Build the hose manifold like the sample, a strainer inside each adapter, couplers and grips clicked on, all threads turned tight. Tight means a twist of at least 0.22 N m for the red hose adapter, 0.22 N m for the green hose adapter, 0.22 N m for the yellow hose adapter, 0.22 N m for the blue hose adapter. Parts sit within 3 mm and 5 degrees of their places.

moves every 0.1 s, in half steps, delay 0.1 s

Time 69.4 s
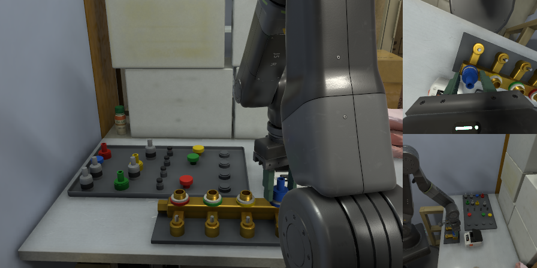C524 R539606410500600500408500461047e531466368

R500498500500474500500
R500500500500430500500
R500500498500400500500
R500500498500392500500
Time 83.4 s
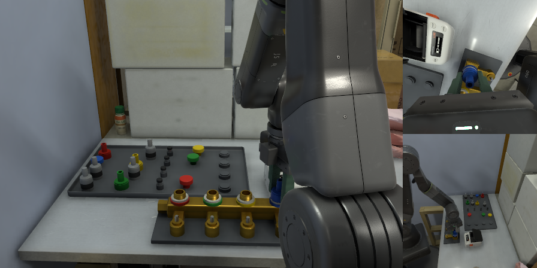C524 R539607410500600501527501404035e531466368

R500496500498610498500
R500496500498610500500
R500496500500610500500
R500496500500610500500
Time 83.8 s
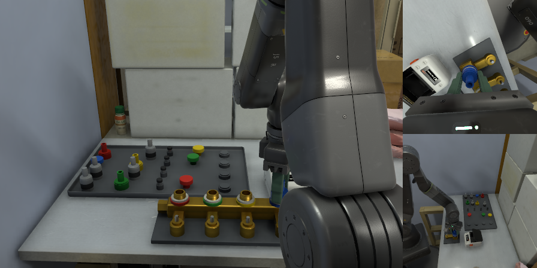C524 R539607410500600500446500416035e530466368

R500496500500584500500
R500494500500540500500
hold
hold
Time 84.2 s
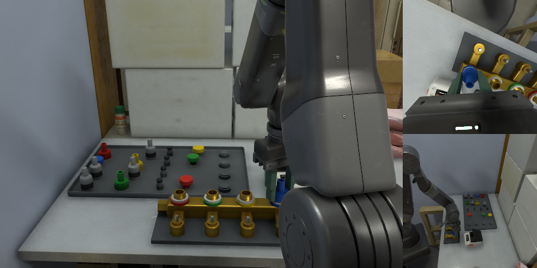C524 R539607410500600500408500460035e531466368

R500494500500500500512
hold
hold
hold
hold
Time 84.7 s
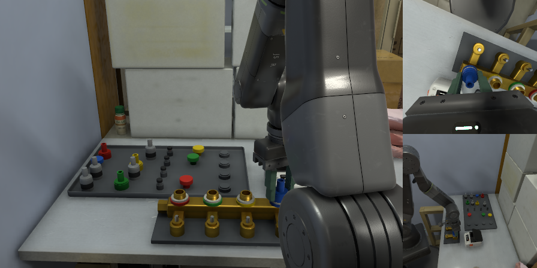C524 R539607411500600500408500461043e531466368

hold
R502500498500492500500
R500500498500458500500
R500500498500422500500
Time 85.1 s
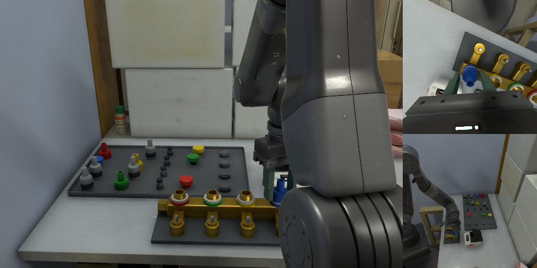C524 R539606411500600500411500455047e531466367

R500500498500406500500
R500500498500404500500
R500500498500404500500
R500500498500402500500
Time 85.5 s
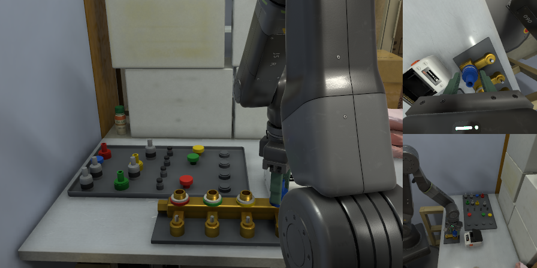C524 R539606411500600500461500408047e531466367

R500498500498402500500
R500498500498404500500
R502500500500404500500
R502500498500402500500
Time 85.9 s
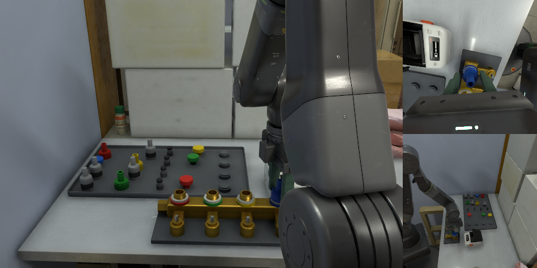C524 R539606411500600500533500406047e531466368

R500498498500402500500
R500498498500404502500
R500500498500404502500
R500500500500410500500
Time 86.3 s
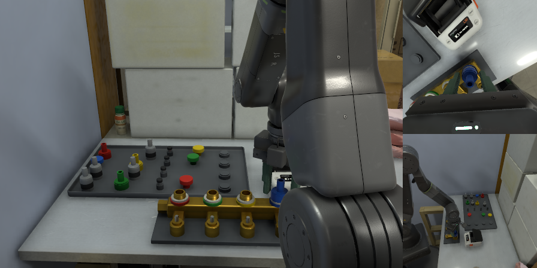C524 R539606410500600500588500453047e531466367

R500500500500444500500
R500498498500480500500
R500498498
hold
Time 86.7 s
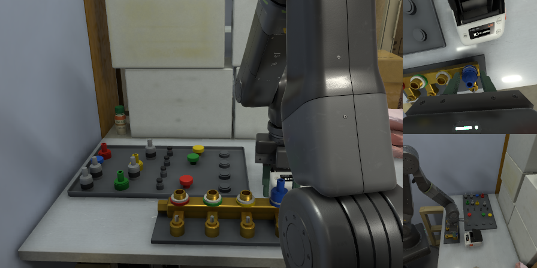C524 R539606410500600500599500486047e531466367

R500500500500500500460
R500500500500500500460
R500500498500500500460
hold
hold
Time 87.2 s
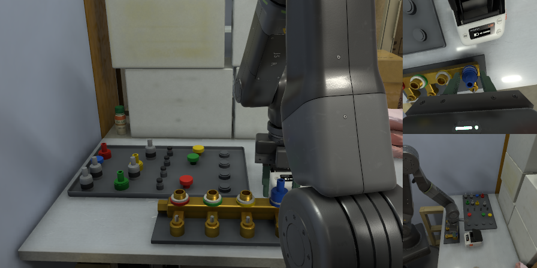C524 R539606411500600500599500486047e531466367

R500498500500500500490
R500498500500508500490
R500498500500546500490
R500498500500586500500
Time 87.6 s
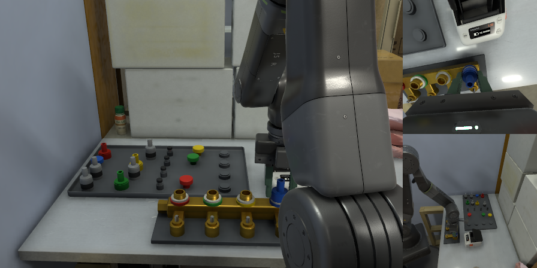C524 R539606410500600500599500483035e531466367

R500498500500604498500
R500498500500608498500
R500498500500608498500
R500498500500608498500
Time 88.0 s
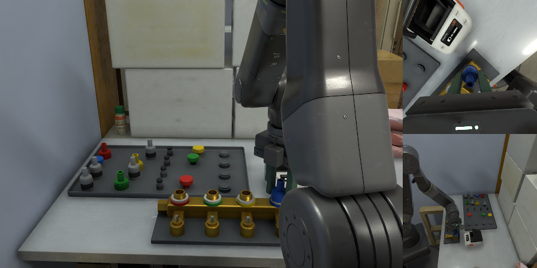C524 R539606410500600500563500422035e531466368

R500498500500606498500
R500498500500602500500
R500498500500586500500
R500498500500566500500
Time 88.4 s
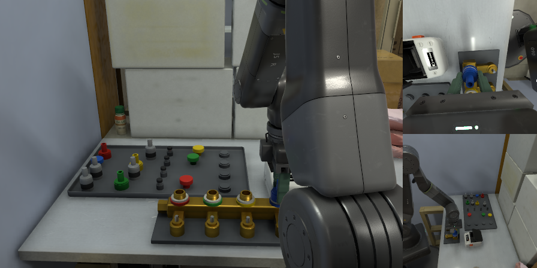C524 R539606410500600500498500400035e531466368

R500498500500538500500
R500498500500516500500
hold
hold
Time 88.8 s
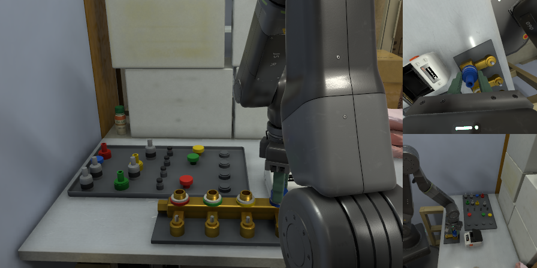C524 R539606410500600500461500408035e531466368

R500498500500528500500
R500498500500552500500
R500498500500550500500
R500498500500540500500
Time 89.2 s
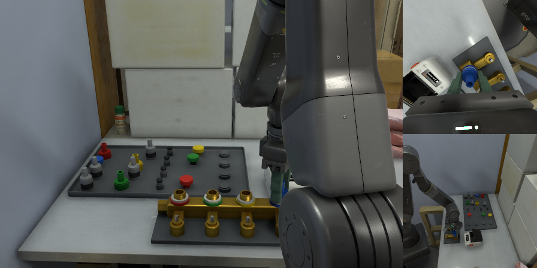C524 R539606410500600499445500416035e531466368

R500498500502526500500
hold
hold
R502498500500504500511
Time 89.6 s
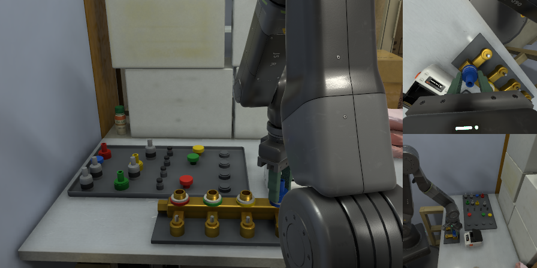C524 R539606410500600500432500426035e531466368

hold
hold
hold
hold
R500500498
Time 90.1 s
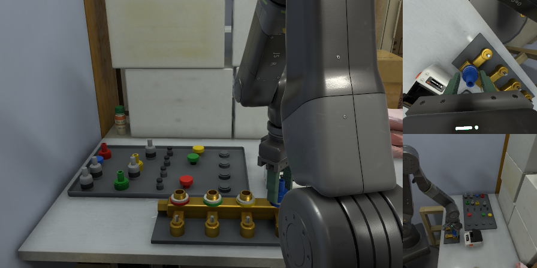C524 R539606411500600500432500427046e531466368

R500496498
R500470498
R498442498500498500500
R490424504500488500500
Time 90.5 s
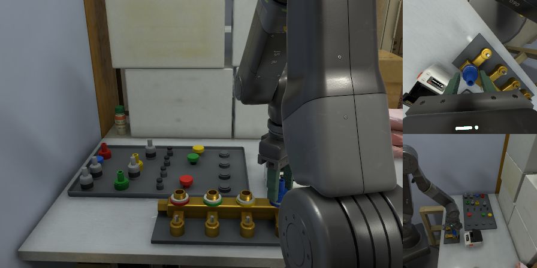C524 R539604411500600500431500428046e531465365

R480418514500474500500
R464430525500468500500
R447448533500466500500
R436466541500464498500
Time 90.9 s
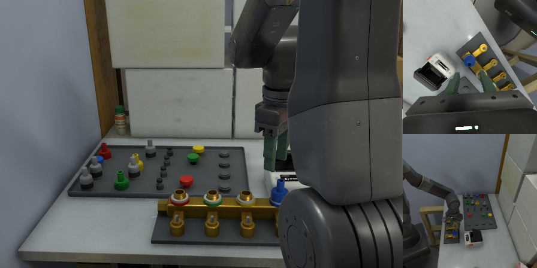C524 R535587414500600500444500417046e533461351

R432478544500464500500
R431486546498464500500
R429492549500464500500
R429500547500464502500
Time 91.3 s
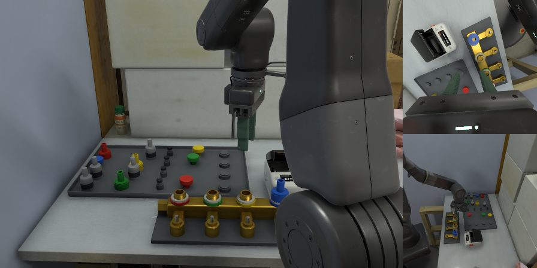C524 R520581423501600500468500405046e528462354

R431504544500464502500
R431506546500466500500
R429508547500466500500
R429510547500464502500
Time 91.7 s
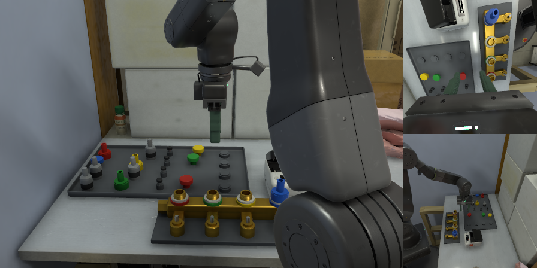C524 R504582434501600500495500400046e521466363

R431512546500464502500
R431512544500464502500
R431514544500464502500
R433514546502466502500
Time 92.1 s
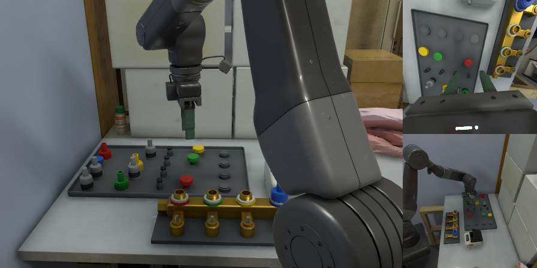C524 R489585444501600499523499403046e512472373

R433516546502466500500
R432518544500464500500
R432520544500464500500
R432524544500464502500
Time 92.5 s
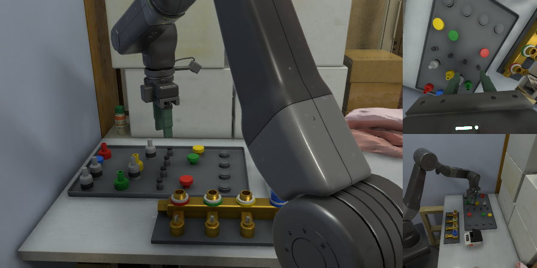C524 R473589455501600500548499412046e502480382

R434528544500466502500
R438534541500466502500
R445542536500466500500
R464546525502474500500
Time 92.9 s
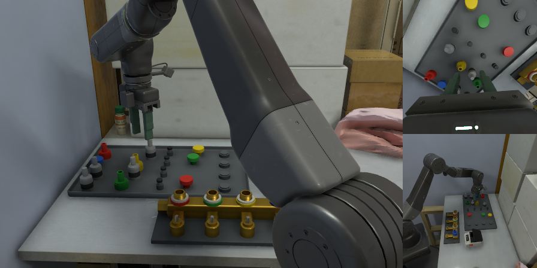C524 R458595464500600500570499428046e492491391

R482542511502482502500
R494522503
R502506500
R502498498500500500500
